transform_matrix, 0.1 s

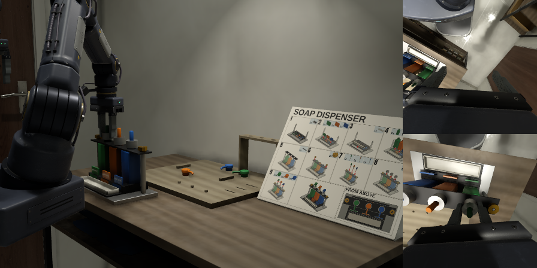R 497 -58 945, 0 0 -100, 25 97 0, 35. L 311 231 1123, 0 0 -100, 0 100 0, 110. Base. Camera -790 -903 1192, 92 37 -16, 37 -93 0
right matrix: -0.968 0.249 -0.003 0.497 0.249 0.968 -0.002 -0.058 0.003 -0.003 -1.000 0.945; gripper: 0.035
left matrix: -1.000 0.000 -0.002 0.311 0.000 1.000 0.000 0.231 0.002 0.000 -1.000 1.123; gripper: 0.110
base: 0.000 0.000 0.000

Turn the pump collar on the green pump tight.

right matrix: -0.738 0.675 -0.005 0.497 0.675 0.738 -0.001 -0.058 0.003 -0.004 -1.000 0.945; gripper: 0.029
left matrix: -1.000 0.000 -0.001 0.311 0.000 1.000 0.000 0.231 0.001 0.000 -1.000 1.123
